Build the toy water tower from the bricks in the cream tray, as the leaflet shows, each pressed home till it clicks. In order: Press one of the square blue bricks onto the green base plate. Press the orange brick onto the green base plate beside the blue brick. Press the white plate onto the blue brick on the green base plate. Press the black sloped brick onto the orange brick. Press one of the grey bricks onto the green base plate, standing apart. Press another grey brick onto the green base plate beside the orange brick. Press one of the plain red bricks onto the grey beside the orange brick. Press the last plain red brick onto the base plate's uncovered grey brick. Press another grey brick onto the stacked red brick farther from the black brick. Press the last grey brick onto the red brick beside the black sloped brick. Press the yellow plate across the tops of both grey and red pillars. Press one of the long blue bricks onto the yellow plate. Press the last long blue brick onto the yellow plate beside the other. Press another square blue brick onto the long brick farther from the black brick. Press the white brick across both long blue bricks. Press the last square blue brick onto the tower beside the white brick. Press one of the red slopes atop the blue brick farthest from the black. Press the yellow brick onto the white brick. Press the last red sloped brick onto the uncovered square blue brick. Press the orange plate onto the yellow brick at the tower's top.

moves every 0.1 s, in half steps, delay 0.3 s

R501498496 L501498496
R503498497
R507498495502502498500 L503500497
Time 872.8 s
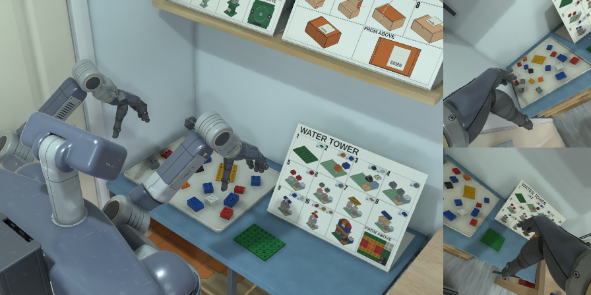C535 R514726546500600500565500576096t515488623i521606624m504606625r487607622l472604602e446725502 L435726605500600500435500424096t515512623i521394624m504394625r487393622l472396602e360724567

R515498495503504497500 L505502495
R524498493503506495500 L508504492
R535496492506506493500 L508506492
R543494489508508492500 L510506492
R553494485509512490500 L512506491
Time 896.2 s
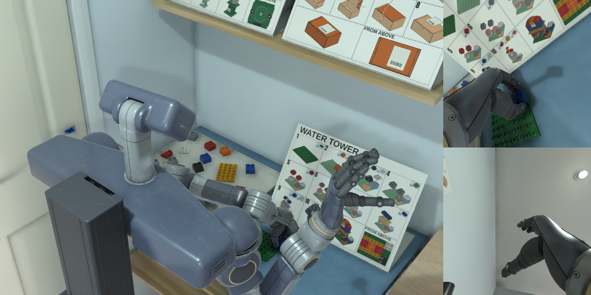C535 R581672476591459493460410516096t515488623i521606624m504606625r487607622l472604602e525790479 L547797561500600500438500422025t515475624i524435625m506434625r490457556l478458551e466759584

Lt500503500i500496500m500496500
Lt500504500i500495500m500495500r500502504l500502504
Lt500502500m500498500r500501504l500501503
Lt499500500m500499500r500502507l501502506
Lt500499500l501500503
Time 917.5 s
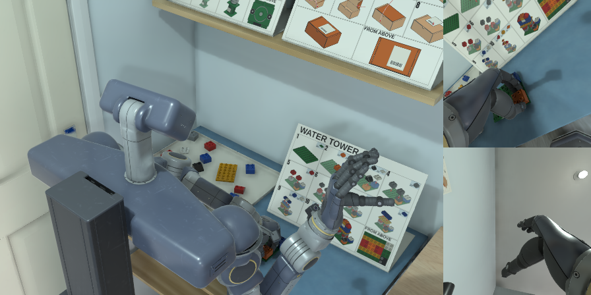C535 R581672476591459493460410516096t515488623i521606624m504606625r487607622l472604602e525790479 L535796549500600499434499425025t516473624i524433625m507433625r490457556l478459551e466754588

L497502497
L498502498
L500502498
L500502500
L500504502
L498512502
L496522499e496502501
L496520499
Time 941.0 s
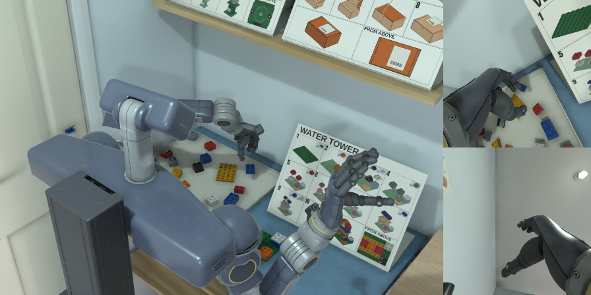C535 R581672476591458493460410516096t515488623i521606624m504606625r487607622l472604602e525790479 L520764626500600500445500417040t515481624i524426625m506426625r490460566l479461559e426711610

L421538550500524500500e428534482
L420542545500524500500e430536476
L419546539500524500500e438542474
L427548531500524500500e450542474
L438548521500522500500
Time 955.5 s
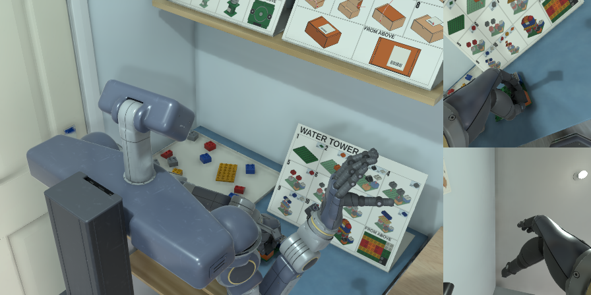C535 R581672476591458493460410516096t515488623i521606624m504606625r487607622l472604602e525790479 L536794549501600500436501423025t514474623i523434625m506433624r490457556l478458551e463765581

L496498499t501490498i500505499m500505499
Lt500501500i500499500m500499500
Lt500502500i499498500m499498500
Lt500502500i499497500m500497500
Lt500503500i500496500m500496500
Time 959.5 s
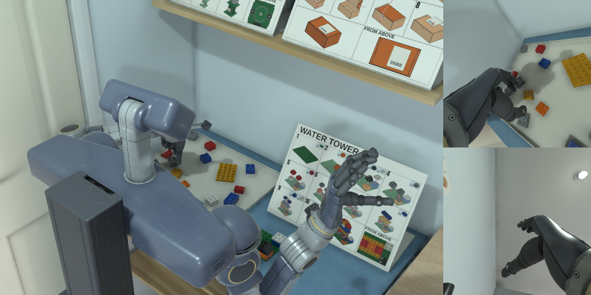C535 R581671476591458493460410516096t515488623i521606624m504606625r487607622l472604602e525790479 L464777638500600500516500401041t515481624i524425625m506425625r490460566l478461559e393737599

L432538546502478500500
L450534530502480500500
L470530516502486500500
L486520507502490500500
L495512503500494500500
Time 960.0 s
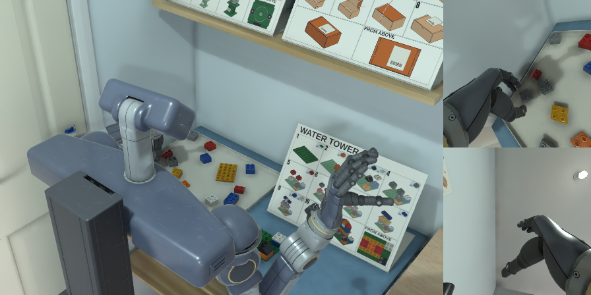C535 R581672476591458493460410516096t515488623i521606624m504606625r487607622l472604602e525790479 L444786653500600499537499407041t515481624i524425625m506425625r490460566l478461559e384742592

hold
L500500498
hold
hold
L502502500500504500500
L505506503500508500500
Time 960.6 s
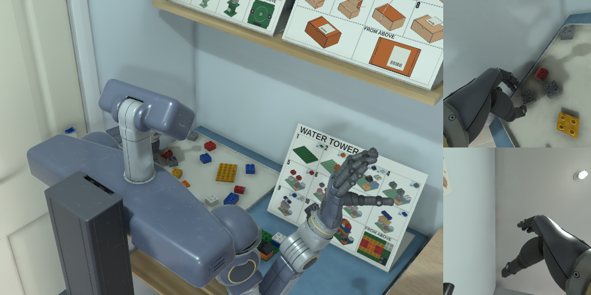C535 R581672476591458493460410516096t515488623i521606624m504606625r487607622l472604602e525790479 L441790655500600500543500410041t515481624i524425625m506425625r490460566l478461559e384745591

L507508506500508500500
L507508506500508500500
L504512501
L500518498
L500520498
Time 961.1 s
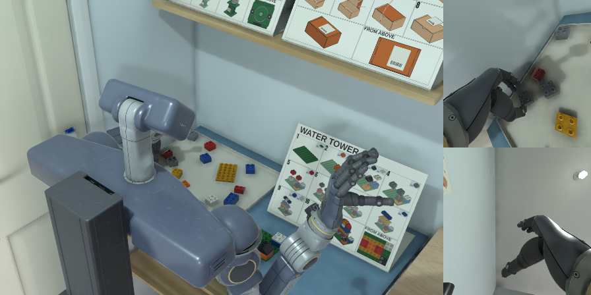C535 R581672476591458493460410516096t515488623i521606624m504606625r487607622l472604602e525790479 L442792656500600500539500408041t515481624i524425625m506425625r490460566l478461559e384745591

L498518500t500496500i500504500m500504500
L498514500
L498508498t500496500i500505500m500504500
Lt500497500i500505500m500504500
Li500505500m500504500
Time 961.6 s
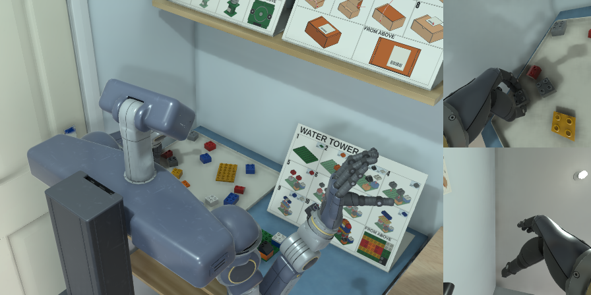C535 R581672476591459493460410516096t515488623i521606624m504606625r487607622l472604602e525790479 L443797656500600500537500407037t515480624i524427625m506427625r490460566l478461559e385747590

Lt500497500i500505500m500504500
Lt500502500i500499500m500505500
Lt501494499i500503499m500502499
Lt502479494i499510497m500508496r500500497l501499498
Lt504465488i498517495m500514494
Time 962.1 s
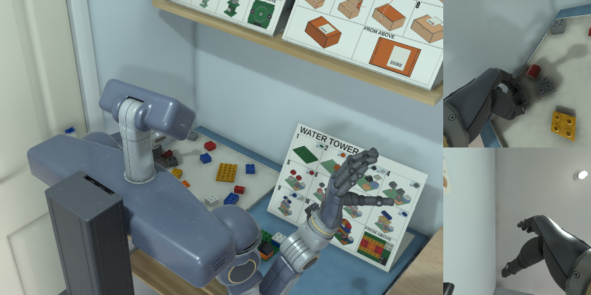C535 R581672476591458493460410516096t515488623i521606624m504606625r487607622l472604602e525790479 L443798656500600500537500407029t515477624i524433626m506433625r490460566l478461559e385748590

Lt504464486i497518494m499516493r500500497l501499497
Li497519494m499517493r500500497
Lr500500497l500500498e508522494
Li498520493r500500497l500500498e516544485
L500500498r500500497l500500498e521554480
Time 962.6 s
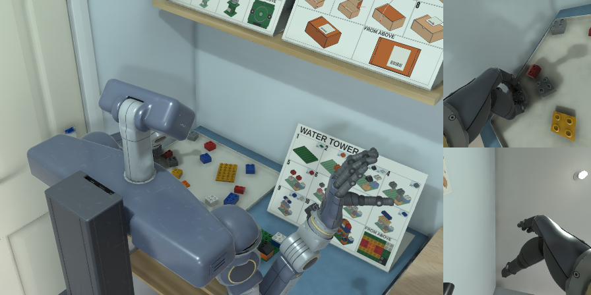C535 R581672476591458493460410516096t515488623i521606624m504606625r487607622l472604602e525790479 L443798656500600500537500407025t515474624i523434625m506434625r490460563l479460556e385748590

Le525554479
Lt503465486r500499497l500499498e527550480
hold
hold
L498500500r499499499l500499499
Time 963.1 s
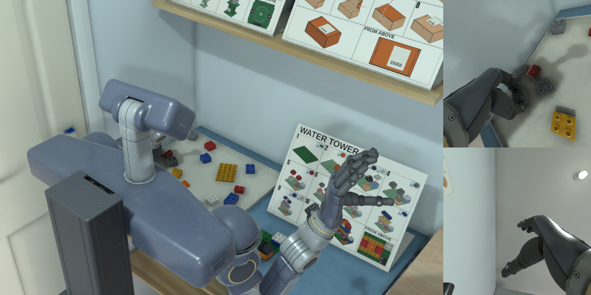C535 R581672476591459493460410516096t515488623i521606624m504606625r487607622l472604602e525790479 L443797656500600500537499407025t515474624i524434625m506434625r490460559l479460553e389759586

hold
hold
L503486495500504500500r500498499
L509472486500508500500
L527464469502512500500
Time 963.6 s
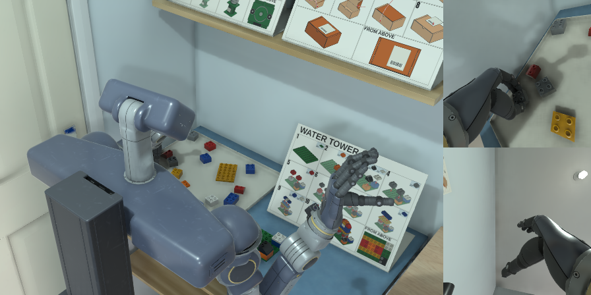C535 R581672476591458493460410516096t515488623i521606624m504606625r487607622l472604602e525790479 L443798656500600500537500407025t514474624i524434625m506434625r490458556l478458551e391762584

L546462453500518500500
L559464438500524500500
L567468429500526500500e514498511
L573476422498528500500e519498515
L573478422498528500500e525498516
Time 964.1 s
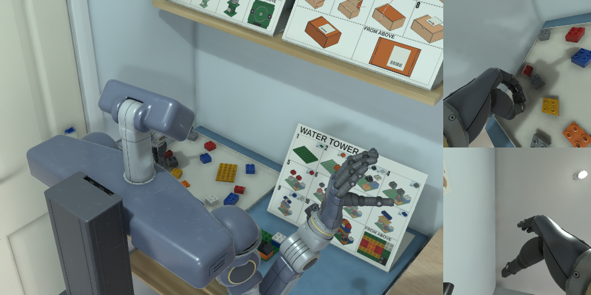C535 R581672476591458493460410516096t515488623i521606624m504606625r487607622l472604602e525790479 L450789648500600500526500404025t514474624i524434625m506434625r490457556l478458551e391761585

L573482422500528500500e535500518
L573486422500526500500e538500521
L571490422498526500500e544500522
L572488420498528500500e548498523
L574490418500528500500e556498523
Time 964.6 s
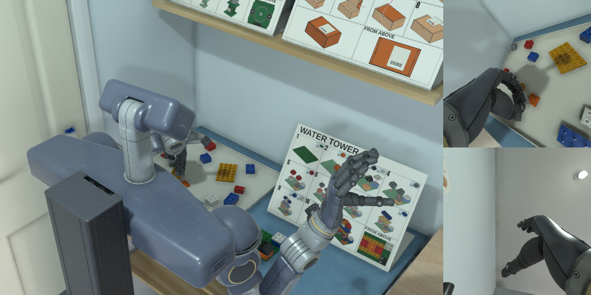C535 R581672476591459493460410516096t515488623i521606624m504606625r487607622l472604602e525790479 L470784628500600501501501400025t514474624i524434625m506434625r490457556l478458551e397761589

L574494420500526500500e563498521
L571498422500526500500e566498517
L571500422498526500500e569498514
L573504422498526500500e572498510
L571506422500526498500e573498504
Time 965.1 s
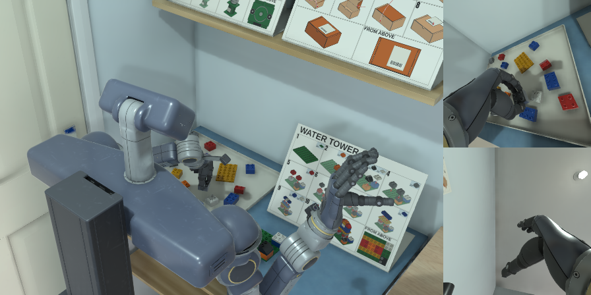C535 R581672476591459493460410516096t515488623i521606624m504606625r487607622l472604602e525790479 L491781606500600500475500403025t514474624i524434625m506434625r490457556l478458551e412761595

L571510422500528498500t505465486e572500500
L569516423500528500500e569500495
L561522432498526500500e556502490
L552526442498524498500e540504488
L536530457500522498500
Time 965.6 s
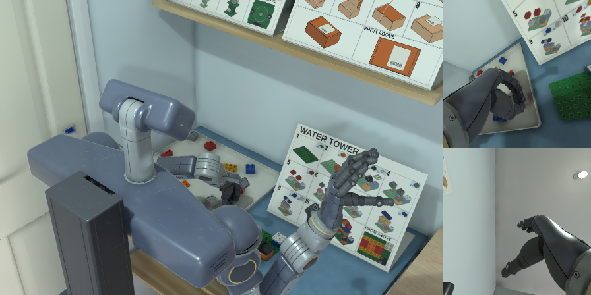C535 R581672476591459493460410516096t515488623i521606624m504606625r487607622l472604602e525790479 L511784584500600500451500413025t514474624i524434625m506434625r490457556l478458551e432760597

L523532472500518500500
L511528486500510500500
L503522495500504498500
L501514496498502498500
L498508500
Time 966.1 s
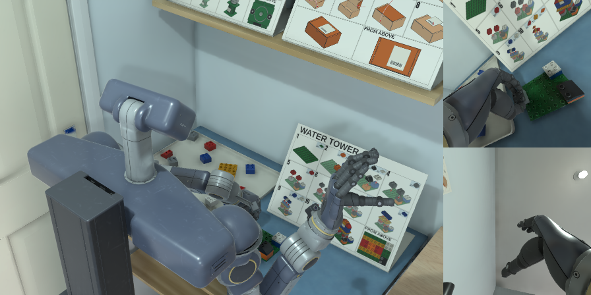C535 R581672476591459493460410516096t515488623i521606624m504606625r487607622l472604602e525790479 L522792572499600500435500424025t515474624i524434625m506434625r490457556l478458551e442762594

hold
L498500500
hold
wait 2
L497500497500496500500
L497502495500494500500
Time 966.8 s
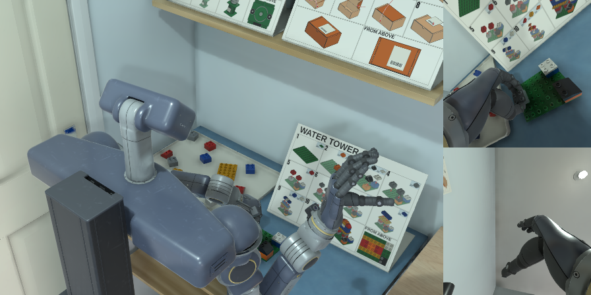C535 R581672476591459493460410516096t515488623i521606624m504606625r487607622l472604602e525790479 L523795572500600500434500425025t515474624i524434625m506434625r490457556l478458551e441763593

L498506498
L498508500
L496506501
hold
L497500497
hold
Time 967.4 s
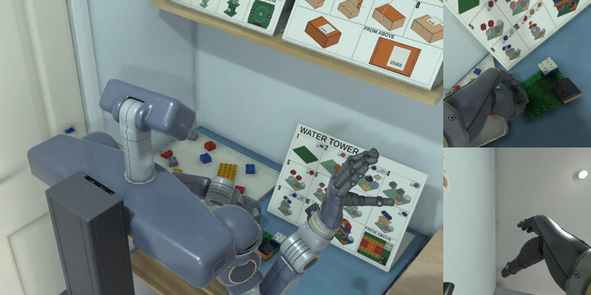C535 R581672476591459493460410516096t515488623i521606624m504606625r487607622l472604602e525790479 L523796571500600500436500423025t515474624i524434625m506434625r490457556l478458551e441764593

L501500496
L503500497
L502500500
L499502504
L498512502e495498503
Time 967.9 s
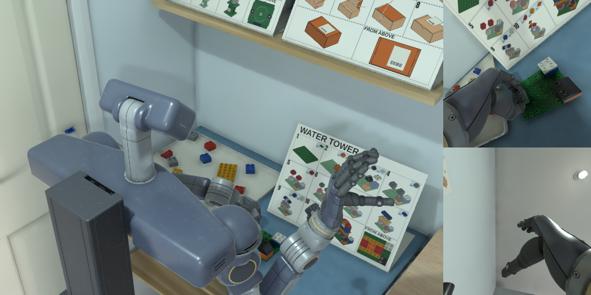C535 R581672476591459493460410516096t515488623i521606624m504606625r487607622l472604602e525790479 L522796571500600500436500423025t515474624i524434625m506434625r490457556l478458551e441764592

L496520499
L496518499
hold
hold
L496516499
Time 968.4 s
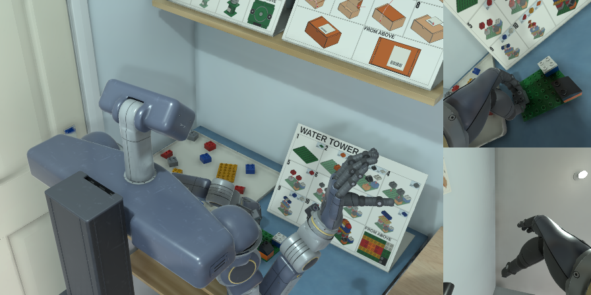C535 R581672476591458493460410516096t515488623i521606624m504606625r487607622l472604602e525790479 L523797571501600500436500423025t515475624i524435625m506434625r490457556l478458551e441764593

L496518499
hold
hold
L496508499
L496500499t503472491i498514496m499513495
L497500497t501490498i499505499m500505499
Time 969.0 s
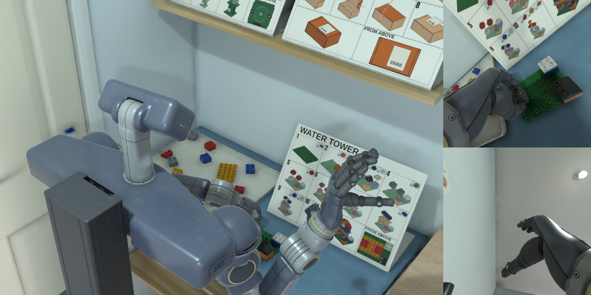C535 R581672476591458493460410516096t515488623i521606624m504606625r487607622l472604602e525790479 L523797571501600500436501423025t515475624i524435625m506434624r490457556l478458551e440764593

L497500497t500501500i500499500m500499500
Lt500502500i500498500m500498500
Lt500503500i500497500m500497500
L498500500t500504500i500497500m500497500
Li500496500m500496500r500502503l501502503
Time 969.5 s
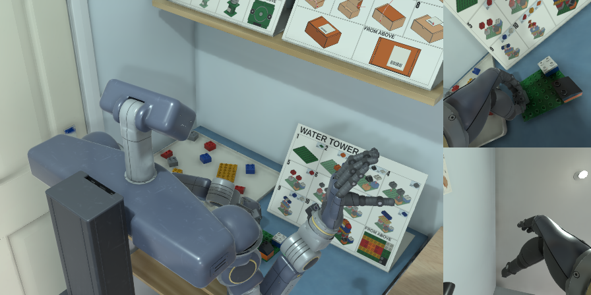C535 R581672476591459493460410516096t515488623i521606624m504606625r487607622l472604602e525790479 L523797571500600500436500423027t515476624i524433625m506433625r490457556l478458551e441764593

Lt500501500r500504505l500501503
Lr500501505l500502505
Lr500500503l500501503
Lr500500502
Lr500500502l500500502
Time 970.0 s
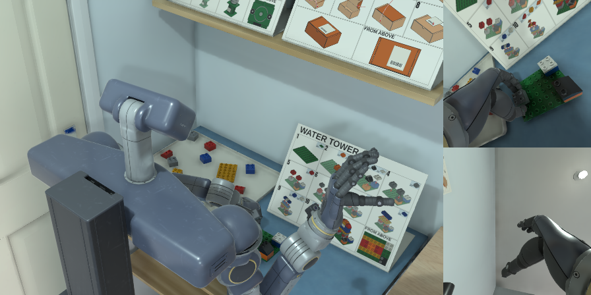C535 R581672476591459493460410516096t515488623i521606624m504606625r487607622l472604602e525790479 L523797571500600500436500423037t515480624i524428625m506428625r490459559l478459553e441764593

Lr500500502
L498496500r500500502
L498484500r500500502l501500501
L498468502500498500500t500501500i500498500m500498500r500500502l501500501
L491456510500494500500
L482452525500488500500i500498500l500501501
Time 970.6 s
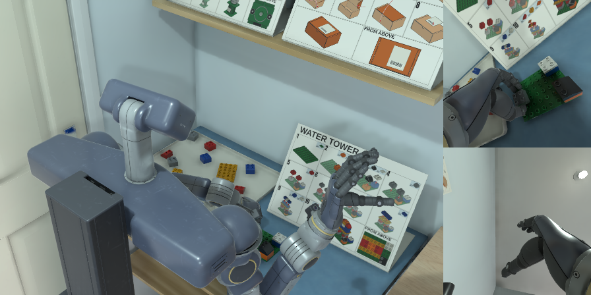C535 R581672476591459493460410516096t515488623i521606624m504606625r487607622l472604602e525790479 L523797571500600500436500423037t515480624i524428625m506427625r490459564l478460558e441764593

L464458551500474500500e484484515
L446468574500460500500e468490515
L434476583500452500500e459498509
L428484582500446500500e458502503
L423488579502444502500e459506501
